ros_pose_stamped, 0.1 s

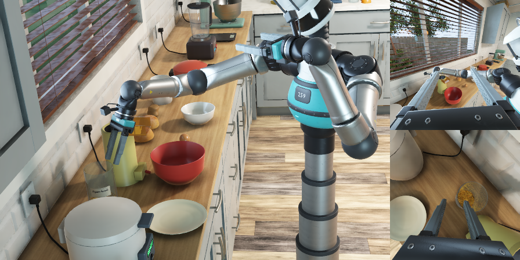R 602 -341 175, 44 2 -90, 2 -100 -1, 43. L 333 57 575, 0 -100 -7, -99 -1 11, 80. Camera 1337 1194 1011, -52 -75 -41, -80 60 -7
right_pose: {position: {x: 0.6021, y: -0.3410, z: 0.1748}, orientation: {x: -0.973, y: -0.010, z: -0.229, w: 0.005}}
right_gripper: {position: 0.0426}
left_pose: {position: {x: 0.3331, y: 0.0566, z: 0.5755}, orientation: {x: 0.545, y: -0.488, z: 0.456, w: 0.507}}
left_gripper: {position: 0.0800}

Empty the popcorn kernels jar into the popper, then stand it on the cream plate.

right_pose: {position: {x: 0.6061, y: -0.3415, z: 0.1708}, orientation: {x: -0.973, y: -0.010, z: -0.231, w: 0.006}}
left_pose: {position: {x: 0.3328, y: 0.0563, z: 0.5755}, orientation: {x: 0.545, y: -0.488, z: 0.456, w: 0.507}}
